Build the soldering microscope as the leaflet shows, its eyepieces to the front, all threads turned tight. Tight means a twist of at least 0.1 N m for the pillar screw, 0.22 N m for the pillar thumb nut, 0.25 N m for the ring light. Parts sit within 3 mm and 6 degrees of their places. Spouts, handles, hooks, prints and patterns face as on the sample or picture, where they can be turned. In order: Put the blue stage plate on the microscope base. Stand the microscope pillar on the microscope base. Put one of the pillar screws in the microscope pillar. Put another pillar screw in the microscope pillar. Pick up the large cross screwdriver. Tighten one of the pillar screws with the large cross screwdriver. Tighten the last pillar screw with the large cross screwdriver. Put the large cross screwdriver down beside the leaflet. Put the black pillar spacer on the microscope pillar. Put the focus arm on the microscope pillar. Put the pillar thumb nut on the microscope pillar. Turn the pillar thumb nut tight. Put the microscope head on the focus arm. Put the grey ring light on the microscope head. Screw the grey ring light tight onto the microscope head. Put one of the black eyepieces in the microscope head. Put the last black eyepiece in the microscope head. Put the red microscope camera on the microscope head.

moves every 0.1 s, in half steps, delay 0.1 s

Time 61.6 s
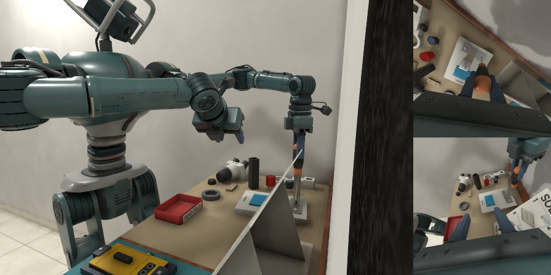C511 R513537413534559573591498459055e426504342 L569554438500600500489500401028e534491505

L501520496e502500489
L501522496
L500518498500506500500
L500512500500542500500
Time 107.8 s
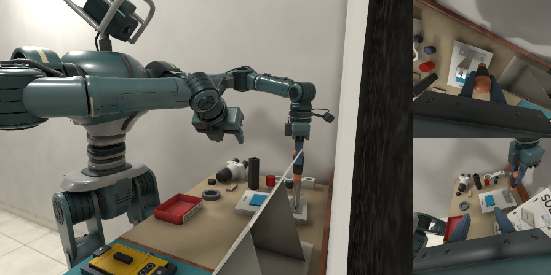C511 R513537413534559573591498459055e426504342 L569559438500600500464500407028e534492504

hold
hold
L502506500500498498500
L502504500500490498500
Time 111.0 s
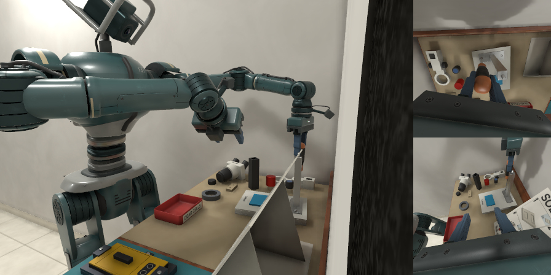C511 R513537413534559573591498459055e426505342 L578558458500600499425499434028e532492517

L500506500500600500500
L500506500500598500500e500498500
L500506500498600500500
L500506500498600500500
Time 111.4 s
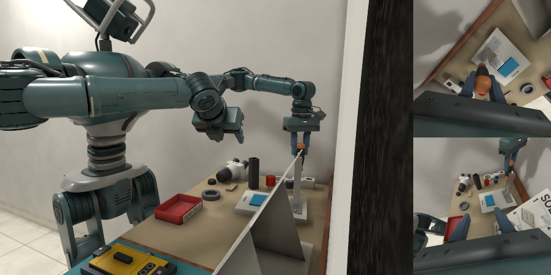C511 R513537413534559573591498459055e426504342 L578558458500600500400500500028e532492517

L500506502500598500500
L500506502500598500500
L502506502500600500500e500502500
L502506502498600500500
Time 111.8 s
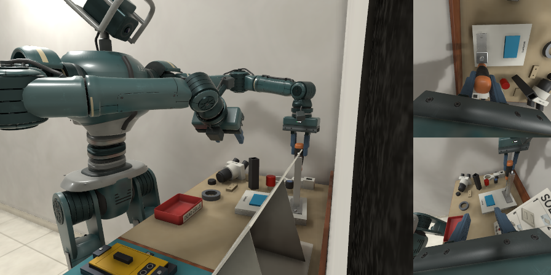C511 R513537413534559573591498459055e426504342 L578558458500600500425500566028e532493518

L500506500498594498500
L500506500500558498500
hold
L502506500500504500500
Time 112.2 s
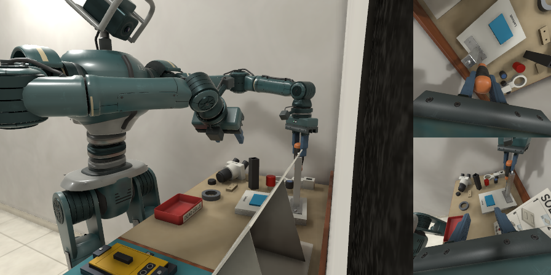C511 R513537413534559573591498459055e426504342 L578558458500600500470500595028e532494518

hold
hold
L500494500
L500486500500492500500e497490505
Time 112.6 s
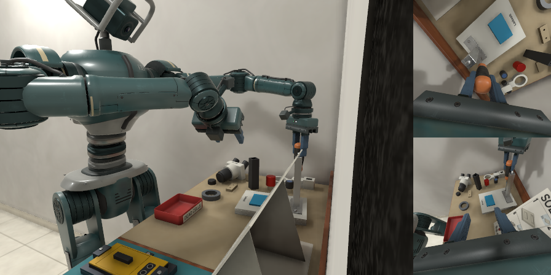C511 R513537413534559573591498459055e426504342 L578558458500600500471500596028e532494517

L500484500498456500500e498484502
L500492500500416500500
L500498500502398500500
L500500498502394500500
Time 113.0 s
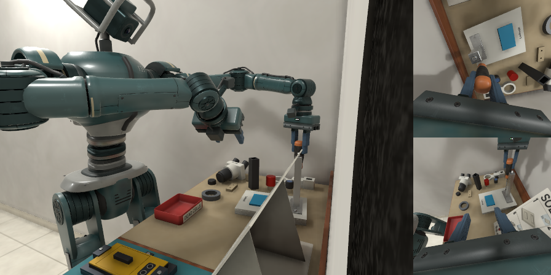C511 R513537413534559573591498459055e426504342 L578556459500600500435500576028e532492518

L500502500500392500500
L500502500500392500500e500496500
L500500500500394500500
L500500500500394500500
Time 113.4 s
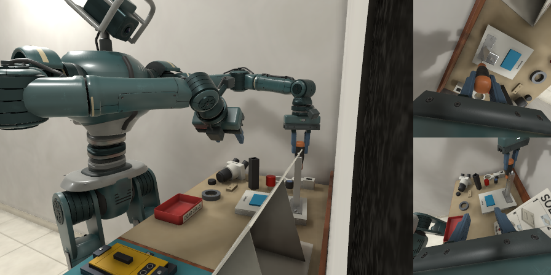C511 R513537413534559573591498459055e426504342 L578556458500600500400500508028e532492518

L500502500500392500500e500498500
L500502500500394500500
L500500500502394500500
L500500500500392500500e500492498
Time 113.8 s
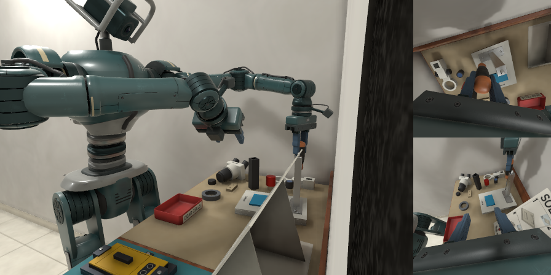C511 R513537413534559573591498459055e426504342 L578557458500600500424500435028e532492518

L500498500500394500500
L500498500500394500500
L500498500500394500500
L500500500500394500500
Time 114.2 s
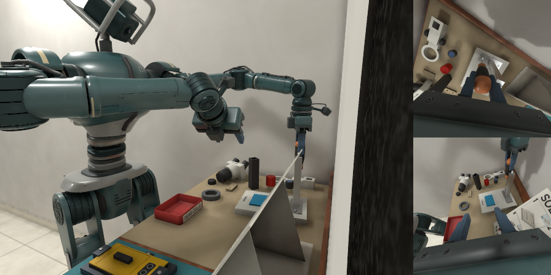C511 R513537413534559573591498459055e426504342 L578557458500600500492500400028e532491518

L500500500500392500500e502496498
L500500500500394500500
L500498500500394500500
L500500500500394500500e500492498
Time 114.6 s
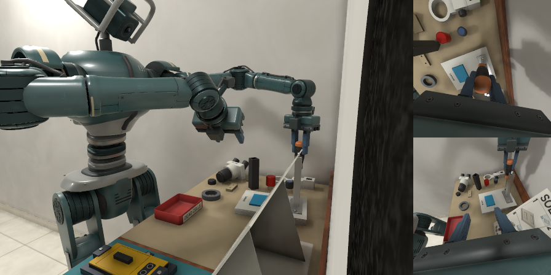C511 R513537413534559573591498459055e426504342 L578557458500600500565500424028e532490518

L500500500500394500500
L500498500500392500500
L498498500500394500500
L500502500500400500500e500498500
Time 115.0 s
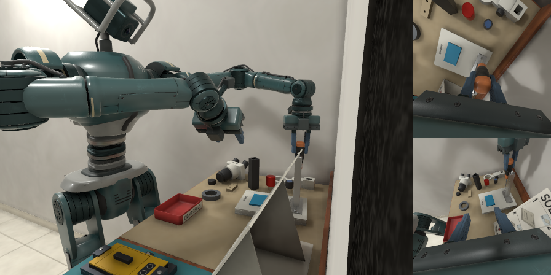C511 R513537413534559573591498459055e426504342 L578557458500600499600500493028e532490517

L500508500500438500500
L500514500500484500500
L500512500500540500500
L500506502500584502500
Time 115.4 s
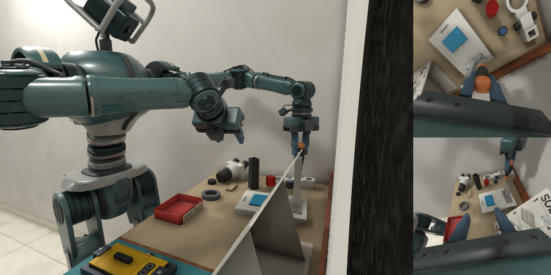C511 R513537413534559573591498459055e426504342 L578558458500600499597500525028e532490517

L500506502500604502500e500500498
L498506502500608500500
L498506502502608500500
L500504502502606500500
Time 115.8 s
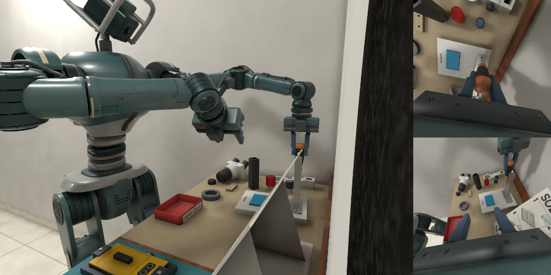C511 R513537413534559573591498459055e426504342 L578558458500600499588499453028e532490517

L500504502502608500500e502504498
L501504504500608500500
L503504503500610500500e500502500
L502504502502608498500
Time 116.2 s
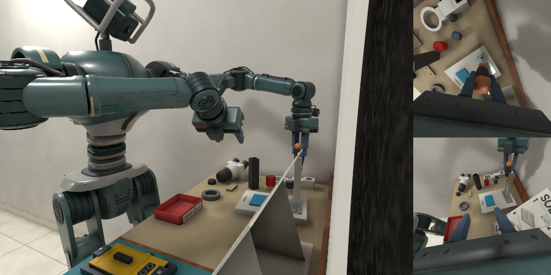C511 R513537413534559573591498459055e426504342 L577558458499600499529499404028e532491518

L502504500502608498500
L502504502500606498500e500500500
L502504502500606498500
L502504500500608498500
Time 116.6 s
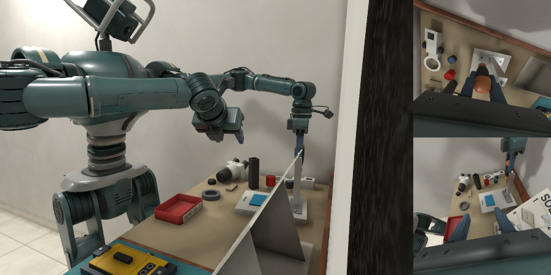C511 R513537413534559573591498459055e426504342 L577558458499600500453499412028e532492517

L504504499500608498500e498502502
L504504499498608498500
L502504500498608498500
L502504500497606497500e499498504
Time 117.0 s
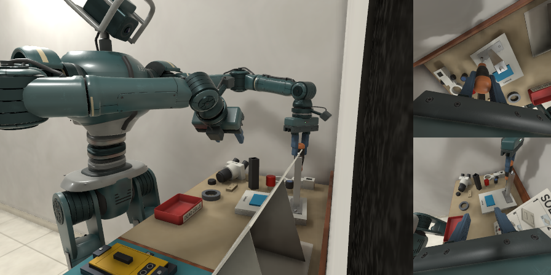C511 R513537413534559573591498459055e426504342 L577558459499600501404499471028e532492517

L502504498498608498500
L502504498498606498500
L502504498496606499500
L502504498496608501500e499504504
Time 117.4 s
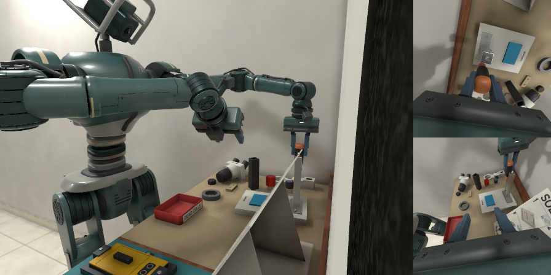C511 R513537413534559573591498459055e426504342 L577558459500600501412499547028e532493517

L502504498496606501500
L499504496498598500500
L500504498498562500500
L500504498498524500500
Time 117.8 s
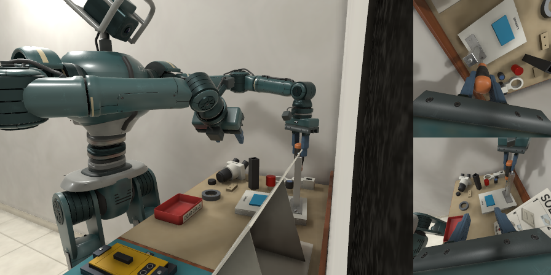C511 R513537413534559573591498459055e426504342 L578558459500600501466499594028e532494517

hold
hold
L500494498498500500500
L498484498498494500500e499490504
L500484498498456500500e498488502
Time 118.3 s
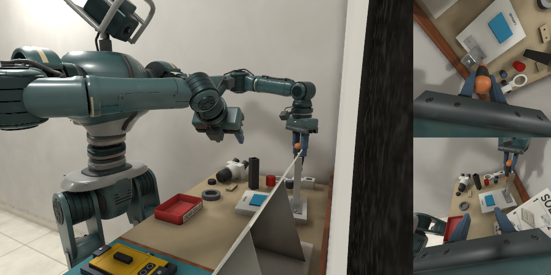C511 R513537413534559573591498459055e426504342 L578558459500600501470499595028e532494518

L500494500500416500500e500490498
L500500500500398500500
L500500498500394500500
L500500500500392500500
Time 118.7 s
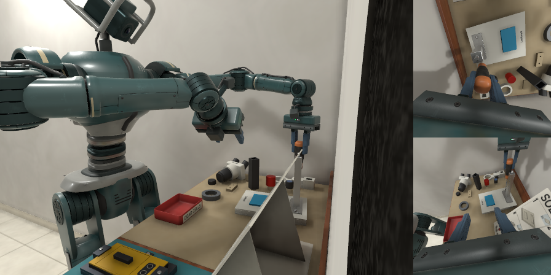C511 R513537413534559573591498459055e426504342 L578556458500600500428500569028e532492518

L500500500500392500500e502498498
L500502500500392500500
L500502500500394500500
L500502500500394502500e500496498
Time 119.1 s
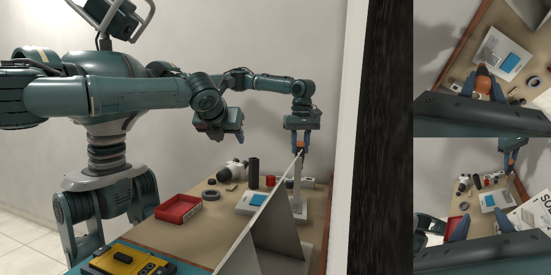C511 R513537413534559573591498459055e426504342 L578556458500600499400500497028e532492518

L500500500500394502500
L500498500502392500500
L498500500502392500500e500492498
L500500500500392500500
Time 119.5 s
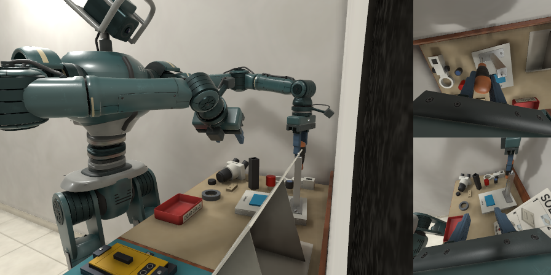C511 R513537413534559573591498459055e426504342 L578557458500600500431500428028e532492518

L500498500500394500500
L500498500500394500500
L500500500500394500500e500496500
L500500500500392500500
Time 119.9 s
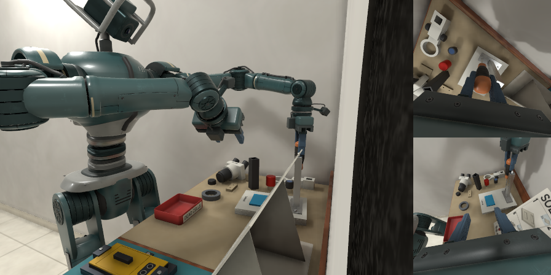C511 R513537413534559573591498459055e426504342 L578557458500600500502500400028e532491518

L500500500500392500500
L500500500502392500500e498494500
L500500500502394500500
L500498500500396500500
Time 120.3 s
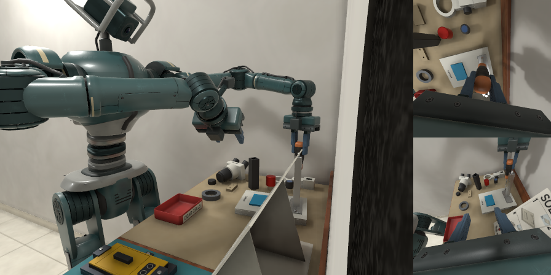C511 R513537413534559573591498459055e426504342 L578557458500600500573500431028e532490517

L500500500500392500500
L500500500500394500500e500490498
L500500500500402500500
L500506500500438500500
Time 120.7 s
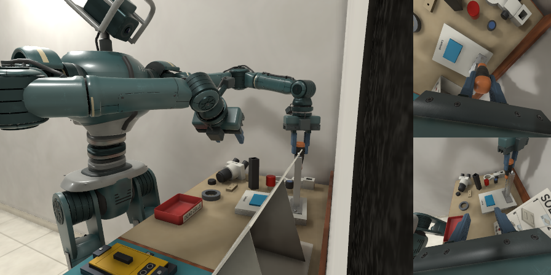C511 R513537413534559573591498459055e426504342 L578557458500600500600500503028e532489517

L500514500500482500500
L500512500500540500500
L500510500500584500500
L500510500500604500500
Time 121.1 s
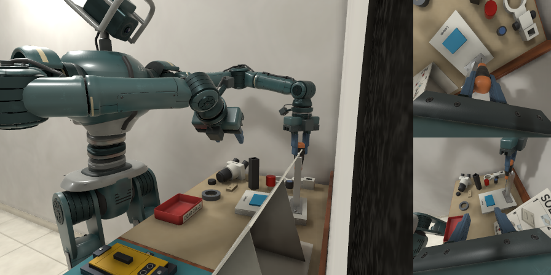C511 R513537413534559573591498459055e426504342 L578557458500600500598500518028e532489517

L500510502498608500500e500506502
L500510502498610500500e499504504
L500510502500608500500e498500502
L500510500500610500500
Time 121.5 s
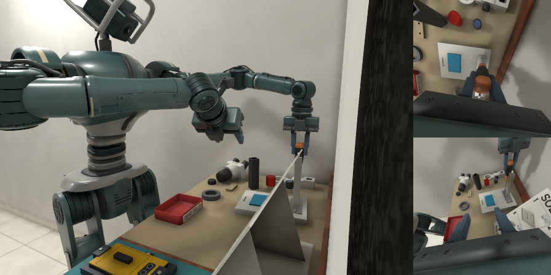C511 R513537413534559573591498459055e426504342 L578558458500600500584500446028e532490517

L502510500500610500500
L502510502498608500500
L500510502498610500500e499504504
L500510502498610498500e499504506
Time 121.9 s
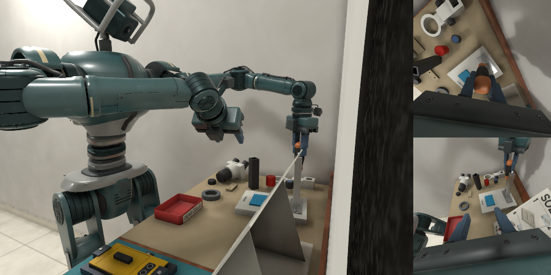C511 R513537413534559573591498459055e426504342 L578558458499600500521500402028e532491517

L500510500498610498500e500502502
L502510500498610500500
L502510500500610500500
L502510500498608500500
